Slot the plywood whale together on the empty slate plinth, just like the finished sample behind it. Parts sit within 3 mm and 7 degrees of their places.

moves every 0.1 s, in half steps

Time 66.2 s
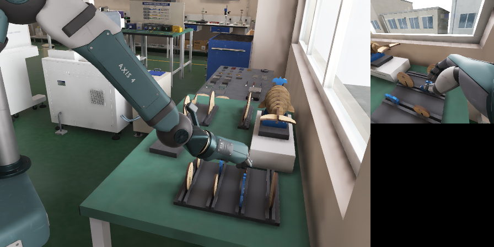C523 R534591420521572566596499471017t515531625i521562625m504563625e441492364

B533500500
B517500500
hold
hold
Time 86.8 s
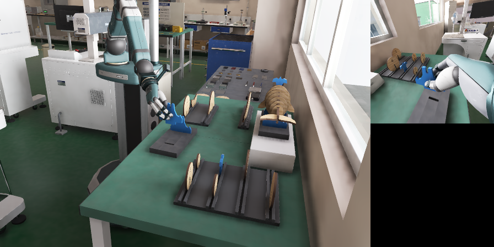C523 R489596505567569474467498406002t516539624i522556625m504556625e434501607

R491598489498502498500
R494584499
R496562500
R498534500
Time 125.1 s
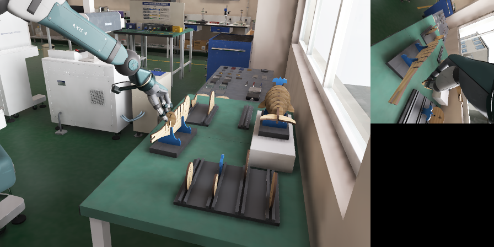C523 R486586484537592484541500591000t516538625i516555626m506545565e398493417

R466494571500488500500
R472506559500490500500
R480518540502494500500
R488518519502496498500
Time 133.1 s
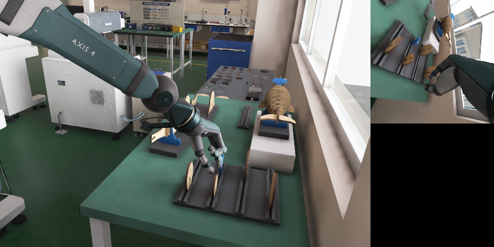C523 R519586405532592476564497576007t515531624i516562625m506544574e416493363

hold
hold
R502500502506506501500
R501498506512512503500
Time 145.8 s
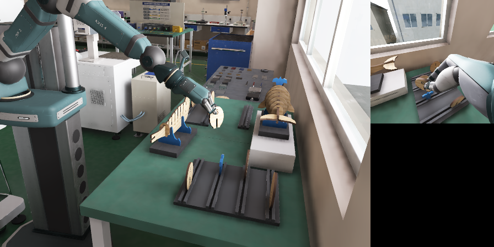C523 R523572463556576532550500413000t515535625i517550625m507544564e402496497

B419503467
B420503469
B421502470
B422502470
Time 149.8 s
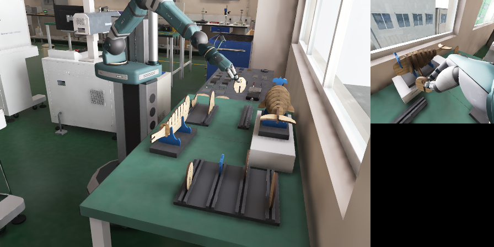C523 R558572557564576512519500402000t515537625i516554626m507544564e455496629

hold
R486500484500504500500
R469500465502508500500
R450498442504514500500
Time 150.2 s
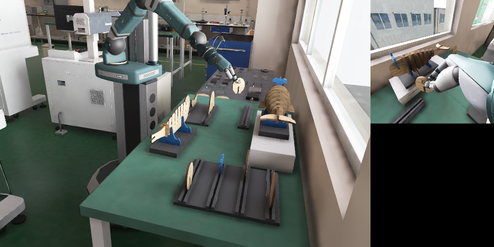C523 R555573554564576511516500401000t515537625i516554626m507544564e454496628

R435498429504516500500
R424500422504520500500
R420500421504520500500
R418500423504520500500
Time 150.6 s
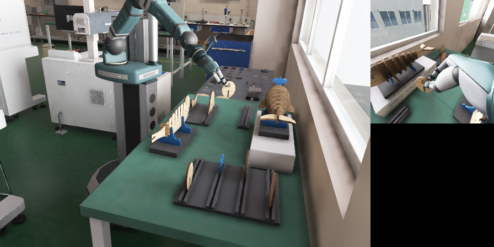C523 R541572539565576505503504400000t515537625i516554626m507544564e449496623

R413500425504520500500
R409500428504520498500
R409500430504520498500i501491497
R406500434504520500500
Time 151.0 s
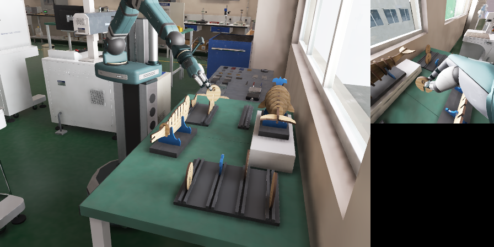C523 R524572524565576498489507401000t515537625i516554626m507544564e443495619

R404500436504520500500
R402500440504520498500
R400500441502520498500
R399500445502520500500
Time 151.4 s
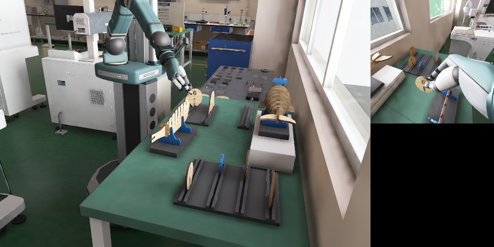C523 R505572512565575490475509404000t515537625i516554626m507544564e436495615

R399500449504520500500
R400508453504520498500
R408520460502518498500
R440536476502512500500
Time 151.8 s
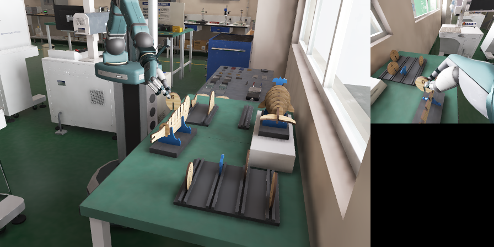C523 R485574502564575483462512408000t515537625i516554626m507544564e430495612

R475544489
R496534498
R498516500
hold
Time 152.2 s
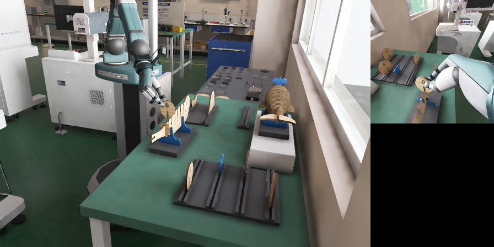C523 R482581501564575483460513409000t515537625i516554626m507544564e430497609

hold
hold
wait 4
R502500500500500500500
hold
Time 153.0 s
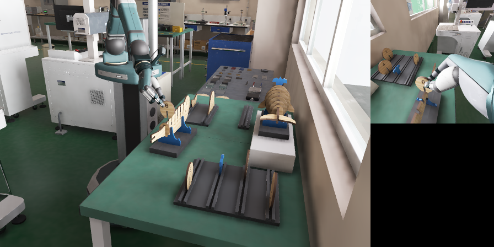C523 R482581501563575483460513409000t515537625i516554626m507544564e430497609

hold
hold
R502500504484494500500
R503502508472488503500
R501502508478490502500
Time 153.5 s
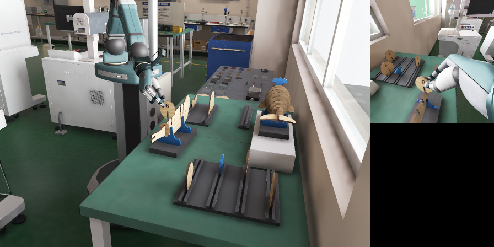C523 R483581501564574478464503407000t515537625i516554626m507544564e429497610

R500502502
R500514500
R500528500500500500500
R500536500t500509497
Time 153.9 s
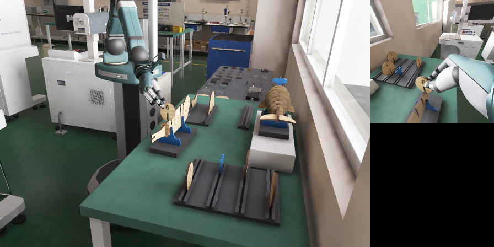C523 R483584501564573476466499406000t515537625i516554626m507544564e430498609

R500538500
R500534500
R500528500
R500518500
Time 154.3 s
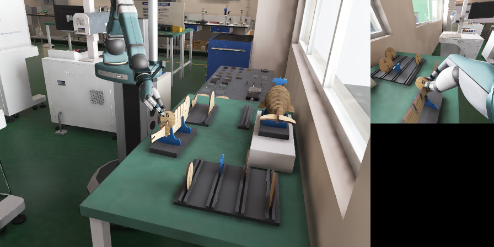C523 R483591501564573476466499406000t515538624i516554626m507544564e431501606

hold
hold
hold
hold
R500502500
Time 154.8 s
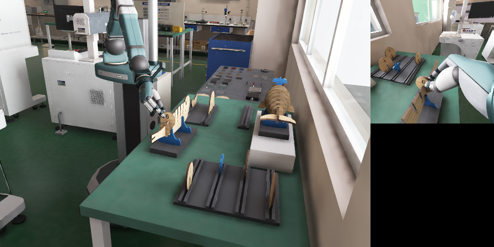C523 R483592501564573476466499406000t515538624i516554626m507544564e431501606

R500506500
R500516502
R502526502500500498500
R502530500
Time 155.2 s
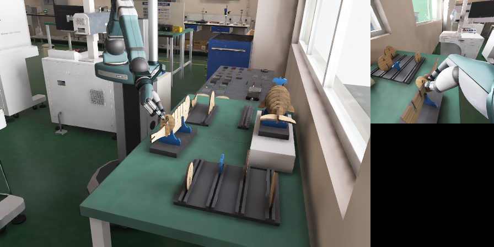C523 R483595502564573476465500406000t515538624i516554626m507544564e432503605

R502526500
R500516502
R500508500
R500502500
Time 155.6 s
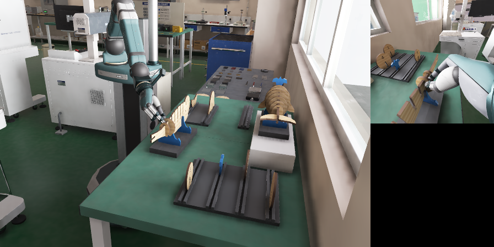C523 R483598502564573476465500406000t515538624i516554626m507544564e432505604

hold
hold
Rt501504499i501495499
Rt499500500i500499500
Rt500498500i500502500
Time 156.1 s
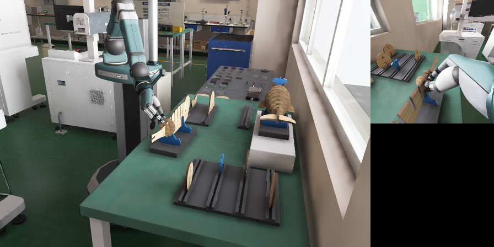C523 R483598502564573476465500406000t515537625i516555627m507544564e432505604

Rt500496500i500504500
Rt500493500i499511500m500500502
Ri498513499m500499506
Rt500498500i499507498m500499507
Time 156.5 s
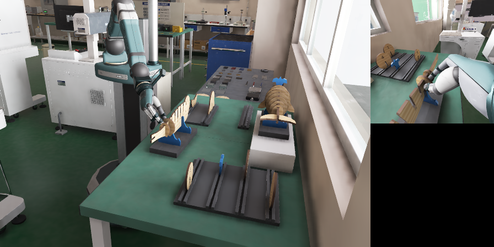C523 R483599502564573476465500406008t515531625i515563626m507543568e432505604

Rt500501500i500500499m500498504
R496490502t500502500m500500503
R492476503500500500500i500497500m500500502
R490456503498500504500t500499500i500500499
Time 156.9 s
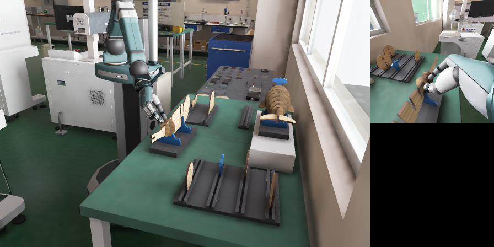C523 R482596502564573476465499406005t515532625i515562625m507543572e432503605

R492440501497496508500i500501500m500501502
R496444496496490516500
R501466490494482523500
R505486486493478529500
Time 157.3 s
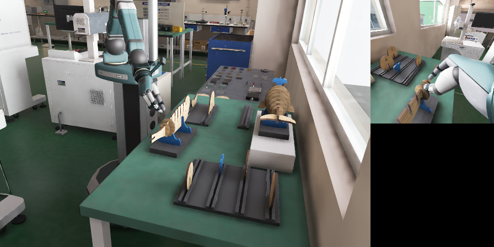C523 R481587501556580478474492404008t515531625i516563626m507544574e430499608

R508496485493476529500
R508496485491476529500
R505498486491476529500
R505498486491476529500
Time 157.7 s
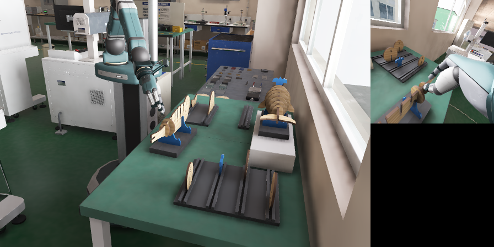C523 R482587498541589482494483402008t515531625i516563626m507544574e431501606

R507498487493476529500
R507498487493476529500
R507498487491474529500
R507498487491474529500
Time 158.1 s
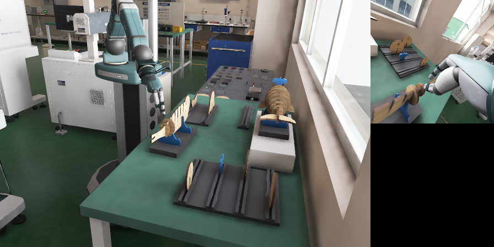C523 R483586495525595482516478404008t515531625i516563626m507544574e432503605

R507498489491474529500
R505498486491476527500
R505498486491476527500
R505500488491474527500
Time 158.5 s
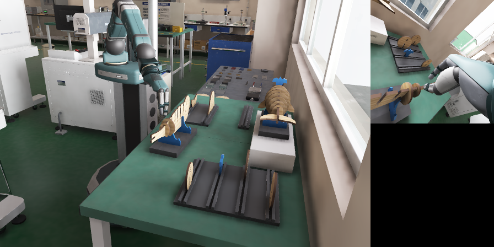C523 R483586492509597479537478410008t515531625i516563626m507544574e433506603

R507500489491474527500
R507500489491474527500
R505500488493474527500
R505500488493474527500
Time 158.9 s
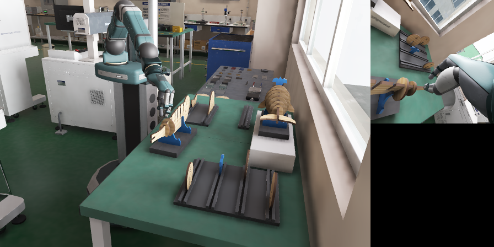C523 R484586489494596474557482420008t515531625i516563626m507544574e435510601

R505500488491474527500
R507500489491472527500
R507500489491472527500
R505502488491474527500
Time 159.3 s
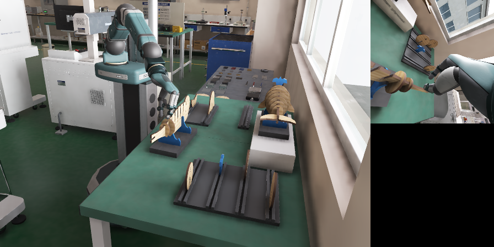C523 R485587487481592466575491434008t515531625i516563626m507544574e437514599

R503502488491474525500
R503500490494478521500
R503500494494484516500
R502500496497490510500
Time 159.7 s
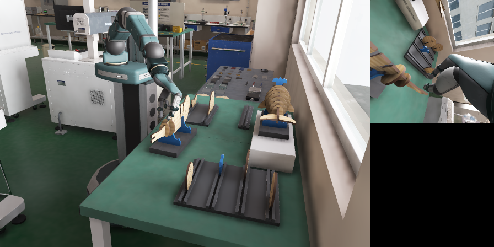C523 R485586485474587458584499446008t515531625i516563626m507544574e438517598

hold
hold
hold
B501500501
B506500504
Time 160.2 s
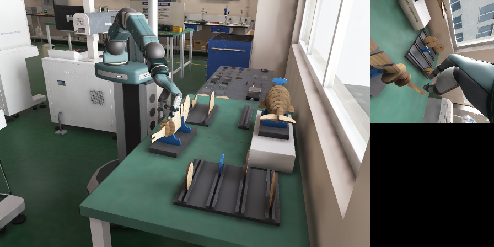C523 R486587485473587458585500447008t515531625i516563626m507544574e438518597

B516500509
B528500515
R496502498500500500500 B540501521
R500500498 B550501526
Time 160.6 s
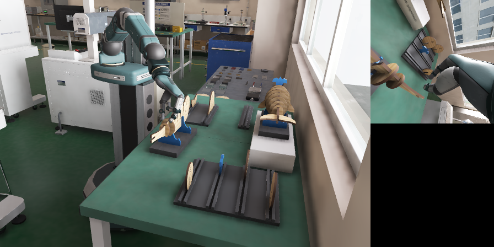C523 R487586480475587457586500449008t515531625i516563626m507544574e436517589

R502500500 B558502530
B564502533
B568502536
B569502536
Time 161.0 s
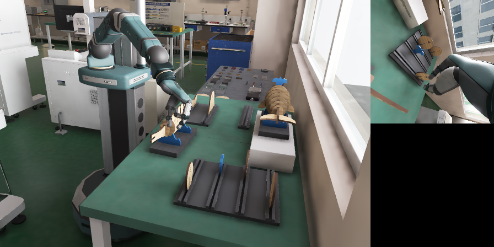C523 R494586466479587455590500457008t515531625i516563626m507544574e433517569

B568502536
B565502535
B560502532
B553502528
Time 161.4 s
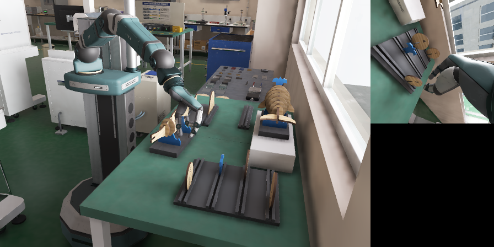C523 R504587449484587453595500468008t515531625i516563626m507544574e431517548

B544501522
B533501516
R498498500 B521500510
hold
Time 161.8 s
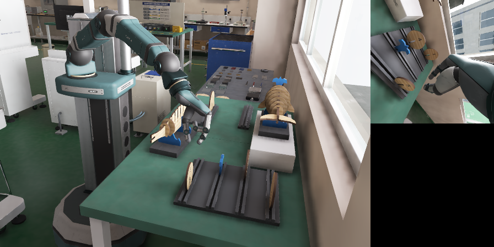C523 R509587441486587452596500473008t515531625i516563626m507544574e431517536

hold
hold
hold
hold
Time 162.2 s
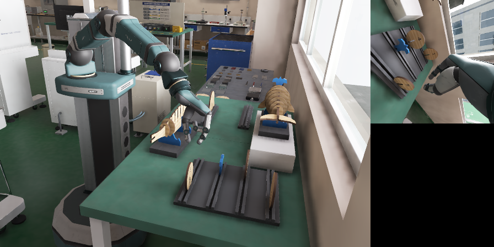C523 R509586441486587452596500473008t515531625i516563626m507544574e431518536

hold
R500498502
hold
hold
hold
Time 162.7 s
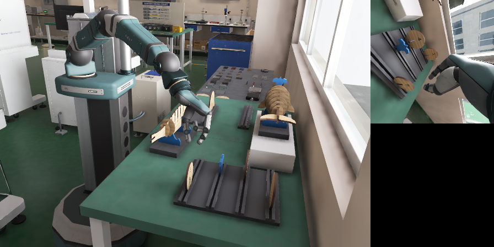C523 R509586441486587452596500473008t515531625i516563626m507544574e431517536

R496518500
R494538497
R494550497
R494544497
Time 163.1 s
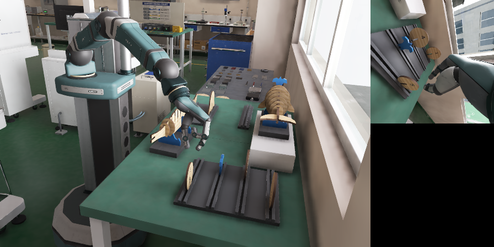C523 R508591441486587452596500473008t515531625i516563626m507544574e432519535

R496528500
R498512500
hold
hold
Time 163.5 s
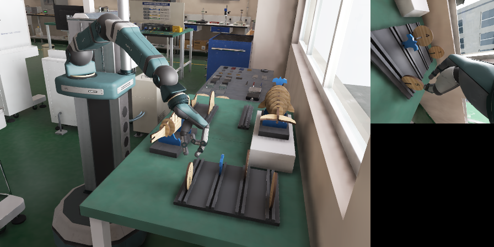C523 R507596440486586452596500472008t515531625i516563626m507544574e432521534

hold
hold
hold
R498498498
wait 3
R500510500
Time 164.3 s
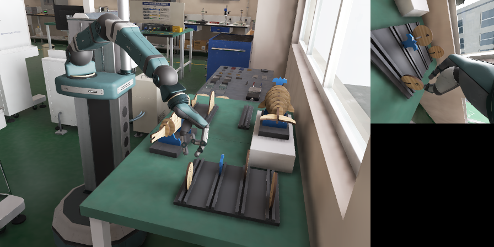C523 R507596440486586452596500472008t515531625i516563626m507544574e432521534

R498522500500500498500
R498532500
R498536502
R500534502500500500500
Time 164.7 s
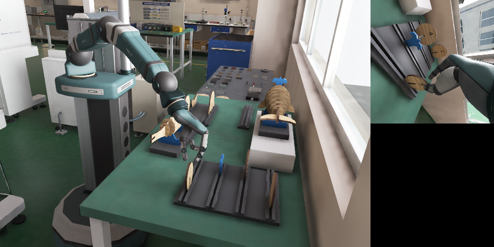C523 R507602440486586452596500472008t515531625i516563626m507544574e432523533

R500528500
R500518500
R500510500
hold
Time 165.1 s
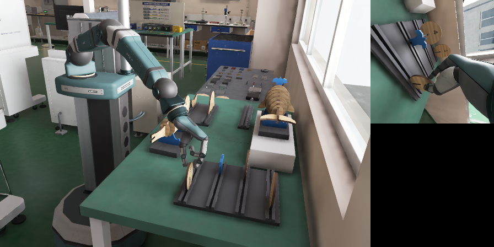C523 R507606440486586452596500472008t515531625i516563626m507544574e433525533

hold
Rt500506500i500494500
hold
Rt500506500i500494500
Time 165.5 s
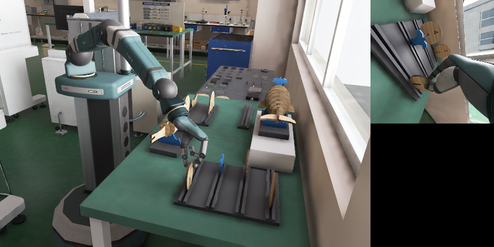C523 R507606440486586452596500472001t515535625i516558626m507544574e433525533

Rt500506500i501494500
Rt500505500i501494500
hold
Rt501504498i501494498
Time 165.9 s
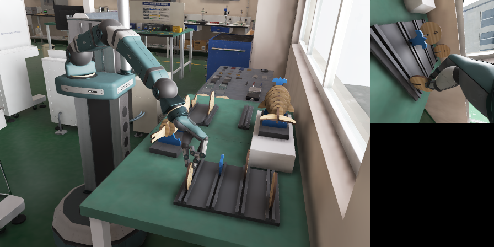C523 R507606440486586452596500472000t515538625i516555627m507544574e433525533

Rt501507497i501492497m500500497
Rt501508497
Rt501511497i501491497m500500497
R500496500m500500497
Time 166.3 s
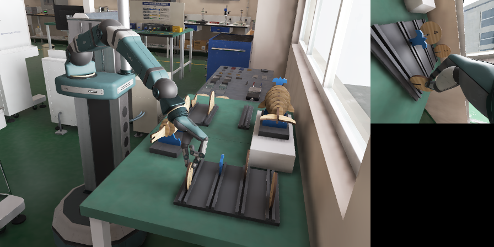C523 R507606440486586452596500472000t515538625i516555626m507544571e433525533

R500486500m500500497
R500472500
R498450502t501509497i502490497m500500497
R498428502
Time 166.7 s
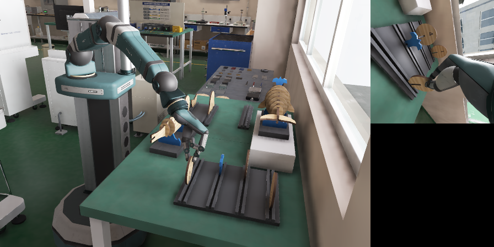C523 R507599440486586452596500472000t515539625i516555626m507544567e432523534

R498408500m500500497
R500400502
R505398515500498500500
R513404531500496500500
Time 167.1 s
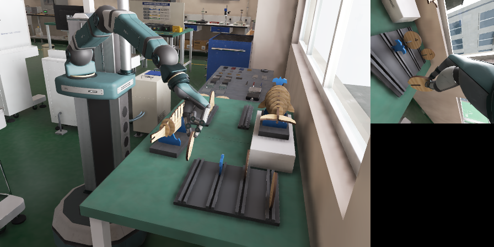C523 R508579442487586451596499473000t515539625i517555626m507544565e430514537

R522426557500492500500
R528454579500490500500
R530478594500486500500
R530492600502486502500
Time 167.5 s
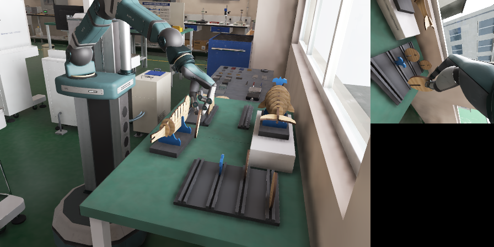C523 R514570458491586450598499481000t515539625i517555626m507544565e429503546

R527498603502486502500
R525500605500486500500
R523500607500484500500
R519500607500484500500
